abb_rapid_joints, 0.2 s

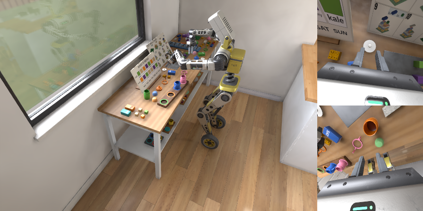R joints 89 51 -78 105 103 -92 75, 418 -175 193, -7 22 -97, -34 -92 -18, 34. L joints 77 5 -88 65 46 -69 66, 621 -7 75, 57 -1 -82, -1 -100 0, 32. Torso joints 388. Base. Camera -176 1770 1196, 34 -67 -66, -90 -44 -2
T_ROB_R: MoveAbsJ [88.7,50.7,-78.2,105.3,102.8,-92.5,75.2], vmax, fine, tool0;
T_ROB_R: g_MoveTo 34.4;
T_ROB_L: MoveAbsJ [76.7,5.5,-87.8,64.8,45.8,-68.8,66.4], vmax, fine, tool0;
T_ROB_L: g_MoveTo 32.3;
Set_torso [388.3];
Set_base [0.0,0.0,0.0];

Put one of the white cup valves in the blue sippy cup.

T_ROB_L: MoveAbsJ [74.5,2.2,-87.7,55.6,45.6,-63.5,62.8], vmax, fine, tool0;
